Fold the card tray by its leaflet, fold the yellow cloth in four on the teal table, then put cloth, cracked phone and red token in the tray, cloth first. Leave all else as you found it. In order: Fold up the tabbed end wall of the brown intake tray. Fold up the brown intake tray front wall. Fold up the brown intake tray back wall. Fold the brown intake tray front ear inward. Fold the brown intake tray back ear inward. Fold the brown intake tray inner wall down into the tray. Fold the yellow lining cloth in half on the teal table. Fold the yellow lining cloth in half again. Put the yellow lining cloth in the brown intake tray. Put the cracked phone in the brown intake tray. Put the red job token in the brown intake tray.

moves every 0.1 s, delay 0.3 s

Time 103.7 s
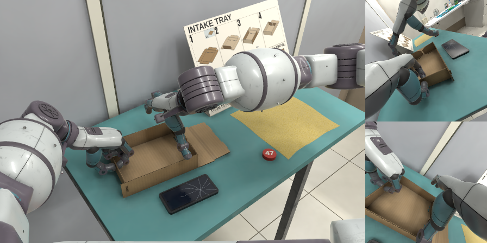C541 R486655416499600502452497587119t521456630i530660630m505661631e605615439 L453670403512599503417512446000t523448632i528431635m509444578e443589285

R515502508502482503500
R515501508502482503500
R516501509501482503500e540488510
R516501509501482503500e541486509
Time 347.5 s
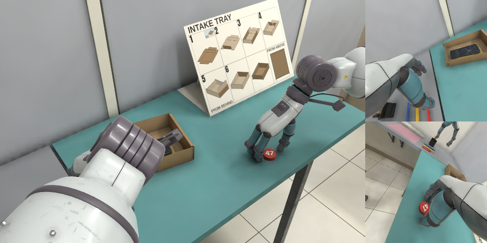C541 R558671416498600499409498460054t521519654i530595655m506592654e694614430 L460637353500600500574500433092t520493653i530381655m505381654e451581222

Rt500506500i500494500m500495500
Ri500496500m500495500
Rt500506500i500495500m500495500
Rt500507500i500494500m500495500
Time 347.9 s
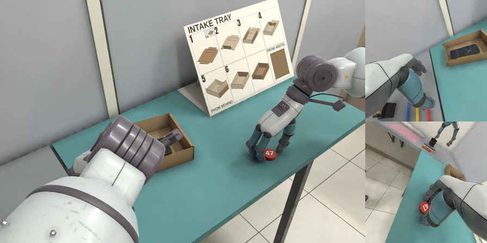C541 R558671416498600499408498460045t521521653i530589654m506586654e694614430 L460637353500600500574500433092t520493653i530381655m505381654e451581222

Rt500508500i500495500m500495500
Ri500494500m500495500
Rt500504499i500493499m500495500
R500504500t500505499i500498500m500499500
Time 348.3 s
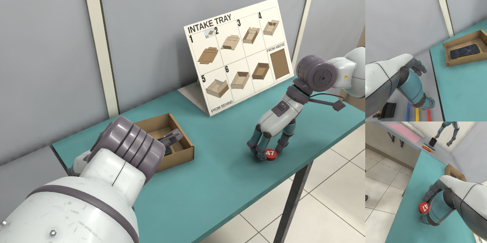C541 R558671416499600499408498460036t521526654i530585655m506579654e694614430 L460637353500600500574500433092t520493653i530381655m505381654e451581222

R500501500t501510498i500496499m500499499
R501497500t501516497i500494498m500498498
R501490500t501519496i500491497m500495497
R500483500t501517497i500490497
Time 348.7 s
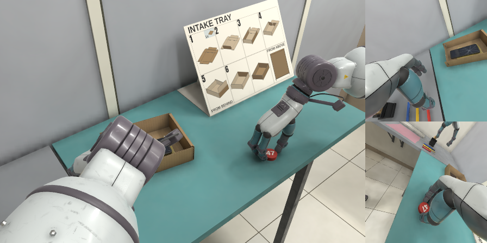C541 R558671416499600499408498460032t521526654i530581655m506577655e694614430 L460638353500600500574500433092t520493653i530381655m505381654e451581222

R500473500
R499466500e499487509
R497461501
R492462501500500500500
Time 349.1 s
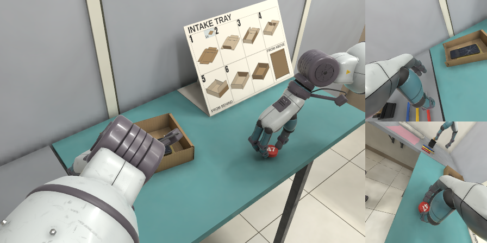C541 R558666416498600499409498460030t521529653i530582655m506577654e694613430 L460637354500600500574500433092t520493653i530381655m505381654e451581222

R479469504501500500500
R466479506501499500500
R456490507502498501500 L499501500
R453497508
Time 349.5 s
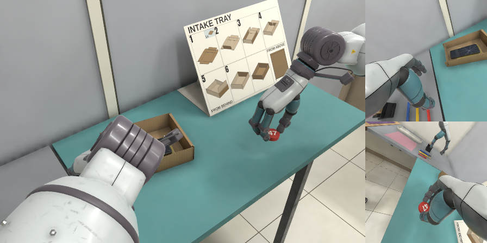C541 R556650416498600500409498460030t521529654i530582655m506577654e692608434 L460637354500600500574500433092t520493653i530381655m505381654e451582222

R452500508503499501500e450514507
R453500508503499501500e451510506
R453500507503499501500e452509505
R452501507503499502500
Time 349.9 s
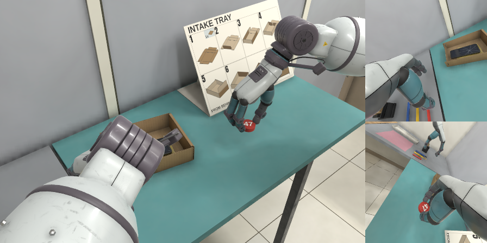C541 R537646420497600502409498458030t521529654i530582655m506577654e674616439 L460638354500600500574500433092t520493653i530381655m505381655e451582222

R452500508503499502500
R453500509504499502500
R453500508503498502500
R452500508503498502500
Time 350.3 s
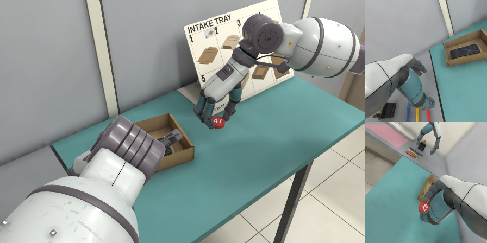C541 R517646423496600506410499456030t521529654i530582655m506577654e652620441 L460638353500600500574500433092t520493653i530381655m505381654e451582222

R452500508503499501500
R453500508504499502500
R453500508504499502500
R453501508503499502500e459492495
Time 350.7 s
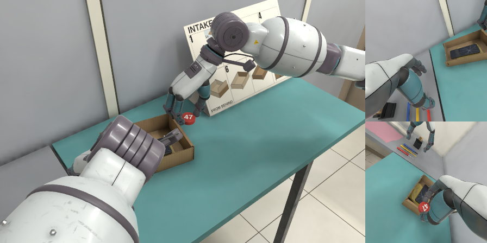C541 R499646427495599509411499454030t521529654i530582655m506577654e632621441 L460637353500600500574500433092t520493653i530381655m505381654e451582222

R456505508503499502500
R463511507503499502500
R477520504
R491525502
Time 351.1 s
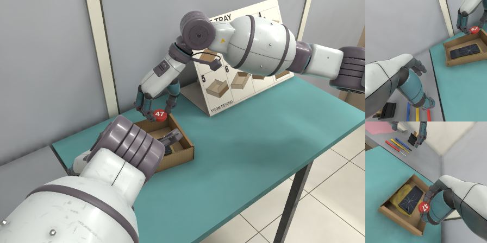C541 R479646431493599513412500453030t521529654i530582655m506577654e613619439 L460638353500600500574500433092t520493653i530381655m505381654e451582222

R500519501
hold
R501500501
hold
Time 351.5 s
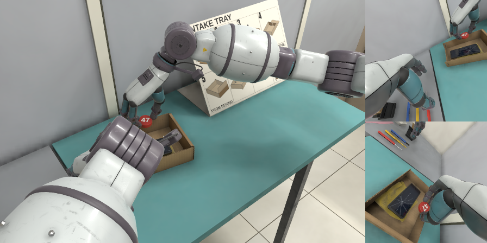C541 R468653433492599515412500452030t521529654i530582655m506577654e604619436 L460638353500600500574500433092t520493653i530381655m505381654e451582222

hold
hold
hold
hold
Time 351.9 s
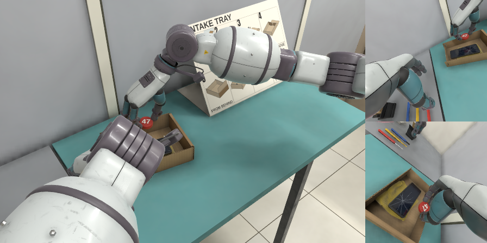C541 R468655433492599515412500452030t521529654i530582655m506577654e605620436 L460638353500600500574500433092t520493653i530381655m505381654e451582222

hold
R500511500
R500521501
R500525501
R500522501
R500518500
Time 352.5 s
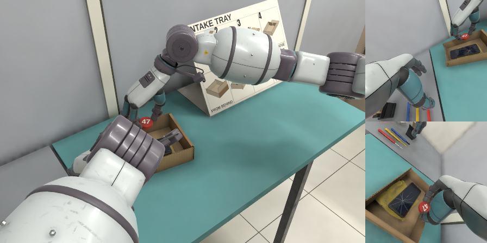C541 R468656433491598515412500452030t521529654i530582655m506577654e605621435 L460637353500600500574500433092t520493653i530381655m505381654e451581222

R500515500
R500512500
R501511500
hold
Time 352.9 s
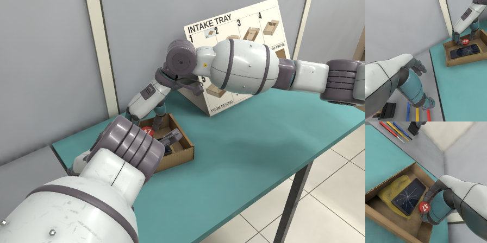C541 R468666433492599515412500452030t521529654i530582655m506577654e605625433 L460638354500600500574500433092t520493653i530381655m505381654e451582222

R500502501
hold
hold
R500501500t502515497i499491498m500496499
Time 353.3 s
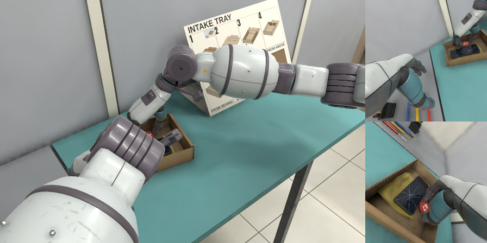C541 R468670433491599515412500452030t521529654i530581655m506577654e606626432 L460637353500600500574500433092t520493653i530381655m505381654e451582222

R500500500t501508498i499498499m500503500
Rt501500499i500505500m500510500
Rt500497500i500507500m500510500
Ri500506500m500509500
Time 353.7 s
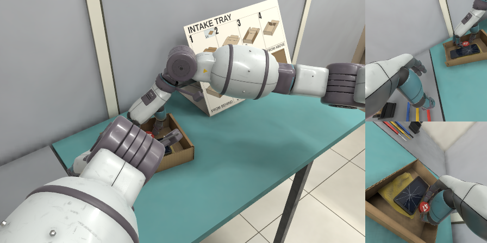C541 R468670433491599515412500452030t521529654i530581655m506577654e606626432 L460638353500600500574500433092t520493653i530381655m505381654e451582222

Rt500497500i500505500
Ri500504500m500502500
hold
hold
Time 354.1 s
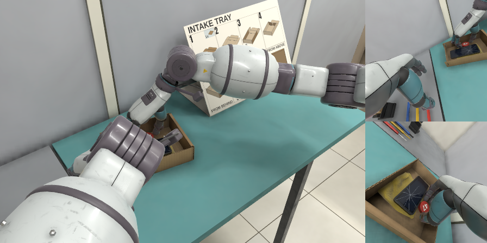C541 R468670433492599515412500452040t521528653i530588654m505588654e606626432 L460638353500600500574500433092t520493653i530381655m505381654e451582222

hold
R500491500t500501500
R500479500i499500500
R500463501i500498500
R502455500
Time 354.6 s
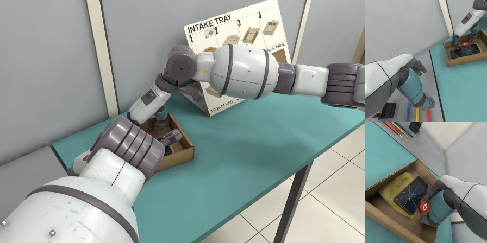C541 R468669433492599515412500452044t521526653i530591654m505590654e606626432 L460638353500600500574500433092t520493653i530381655m505381654e451582222

R512454499499501499500e507481514
R526460498498504499500
R541474498498506499500
R551487497497507498500
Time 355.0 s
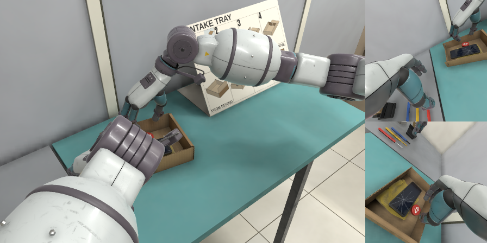C541 R469653433491598515412500452042t521527653i530590654m505590654e605621435 L460638353500600500574500433092t520493653i530381655m505381654e451582222

R555494497497508498500
R556494496497508498500
R556495496496508498500
R556494496496508498500
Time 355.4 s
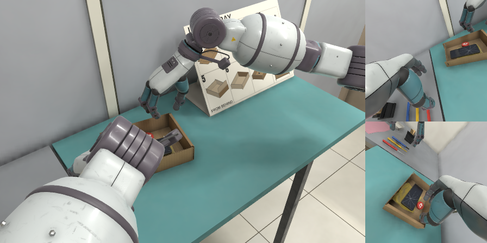C541 R487643432494599513408500460042t521527653i530589654m505590654e619619441 L460638354500600500574500433092t520493653i530381655m505381654e451581221

R556494496496508498500e555494503
R555494497496507498500e555493501
R551495497496507499500e546508490
R547496496497506499500e535529477
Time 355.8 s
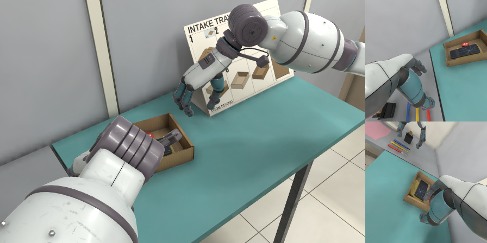C541 R511640429497600509404500471042t521527653i530589654m505590654e641620442 L460638353500600500574500433092t520493653i530381655m505381654e451581221

R547497495497506498500e528540467
R550496497497507498500e527541463
R553495497497508498500e527537461
R555495496497508498500e527534461
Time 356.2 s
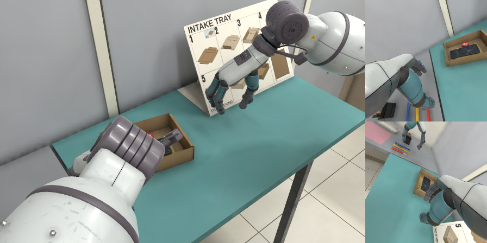C541 R532638428498600505402499480042t521527653i530589654m505590654e661623437 L460638353500600500574500433092t520493653i530381655m505381654e451582221

R545495497497506498500e521524469
R524499498e509512484
R506501500500501498500
hold
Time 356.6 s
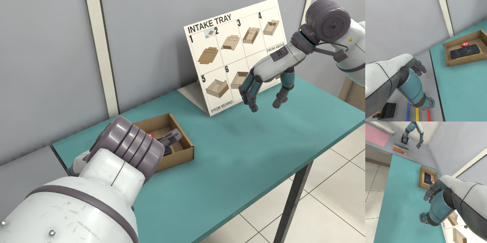C541 R555635426498600501400498492042t521527653i530589654m505590654e674639421 L460637354500600500574500433092t520493653i530381655m505381654e451581221

hold
hold
hold
R501500499
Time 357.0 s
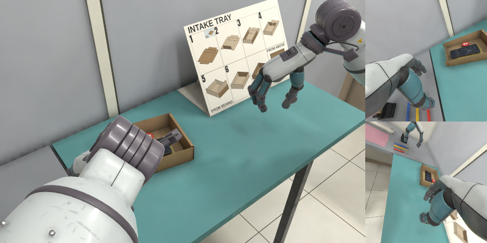C541 R558635426500600500400500493042t521527653i530589654m505590654e677642416 L460638354500600500574500433092t520493653i530381655m505381654e451582221

hold
hold
hold
hold
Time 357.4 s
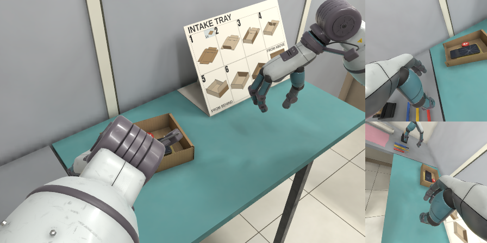C541 R558635425500600500400500493042t521527653i530589654m505590654e677642417 L460638353500600500574500433092t520493653i530381655m505381654e451582222

hold
hold
hold
hold
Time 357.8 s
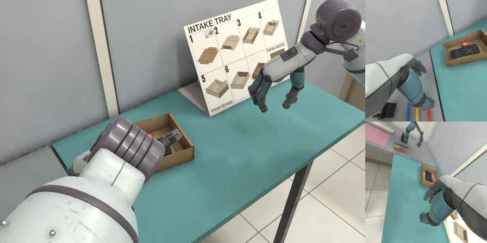C541 R558635425500600500400500493042t521527653i530589654m505590654e677642417 L460638353500600500574500433092t520493653i530381655m505381654e451582222

hold
hold
hold
hold
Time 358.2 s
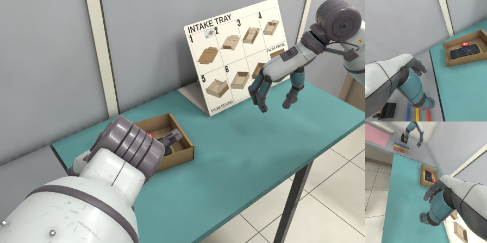C541 R558635425500600500400500493042t521527653i530589654m505590654e677642417 L460638353500600500574500433092t520493653i530381655m505381654e451582222

done
